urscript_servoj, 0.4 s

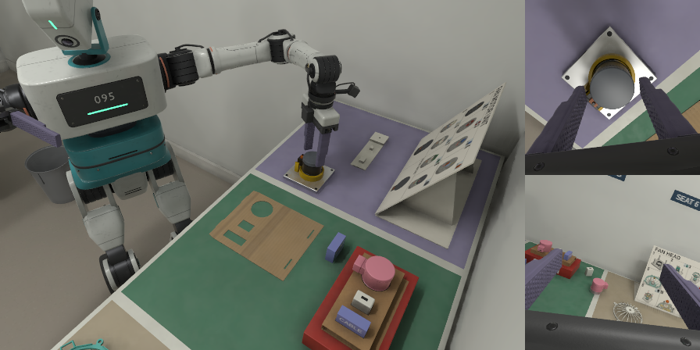R joints 49 55 0 144 -114 71 24, 445 -173 1166, 85 52 -7, 52 -83 19, 128. L joints 112 78 -99 94 -85 102 95, 417 478 889, 0 0 -100, 98 -19 0, 69. Torso joints 230. Base. Camera 1029 -46 1531, -64 37 -68, 50 87 1
servoj([0.8530, 0.9567, 0.0027, 2.5097, -1.9962, 1.2463, 0.4171]) # right
rq_move(0) # right
servoj([1.9532, 1.3591, -1.7278, 1.6361, -1.4758, 1.7791, 1.6618]) # left
rq_move(117) # left
set_torso([0.230])
set_base([0.000, 0.000, 0.0000])

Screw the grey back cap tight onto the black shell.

servoj([0.8544, 0.9566, 0.0016, 2.5092, -1.9963, 1.2466, 0.4173]) # right
servoj([1.9693, 1.3600, -1.7471, 1.6377, -1.4748, 1.7765, 2.5761]) # left
